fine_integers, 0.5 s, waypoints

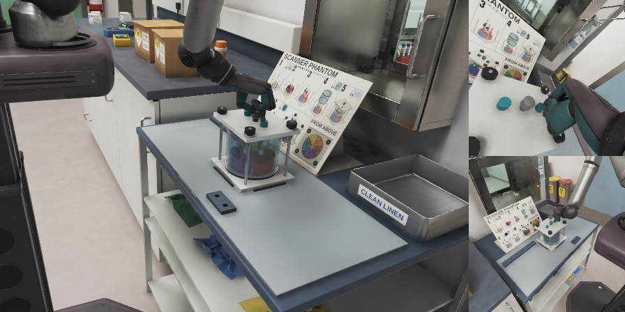R 515 -1 968, 30 -14 -94, 87 -37 33, 0, tips 21 44 80, 17 47 124, 6 44 74, -10 40 66, -22 39 60. Base. Camera 48 -814 1317, 39 81 -44, 91 -41 6
51541,-66,96822,23710,15712,2453,0,2145,4416,8040,1746,4734,12438,598,4374,7446,-965,3985,6601,-2225,3889,5975,0,0,0

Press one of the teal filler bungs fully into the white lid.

50648,-103,94222,23749,15746,2369,0,2140,4421,8037,1739,4875,12450,614,4320,7490,-963,3985,6591,-2171,3834,5921,21,-3,-4
